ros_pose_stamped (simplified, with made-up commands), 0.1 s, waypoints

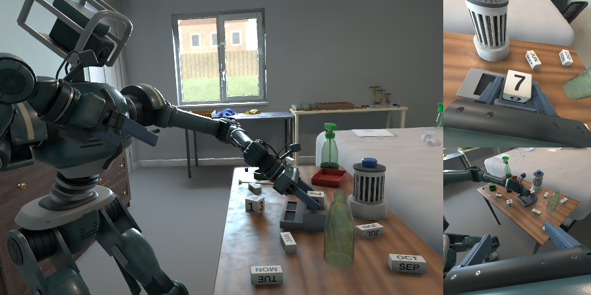R 383 -172 309, 23 81 -55, 97 -21 9, 110. L 626 252 69, 77 16 -62, 20 -98 0, 63. Base. Camera 802 -580 401, -48 85 -20, 88 48 -5
right_pose: {position: {x: 0.3827, y: -0.1722, z: 0.3086}, orientation: {x: -0.670, y: -0.571, z: -0.394, w: 0.265}}
right_gripper: {position: 0.1100}
left_pose: {position: {x: 0.6259, y: 0.2518, z: 0.0690}, orientation: {x: -0.895, y: -0.090, z: -0.435, w: 0.045}}
left_gripper: {position: 0.0625}
base: {forward: 0.0000, left: 0.0000, turn_left: 0.000}

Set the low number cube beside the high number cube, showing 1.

left_pose: {position: {x: 0.6258, y: 0.2517, z: 0.0693}, orientation: {x: -0.895, y: -0.090, z: -0.435, w: 0.045}}
left_gripper: {position: 0.0648}
base: {forward: 0.0001, left: -0.0003, turn_left: 0.000}
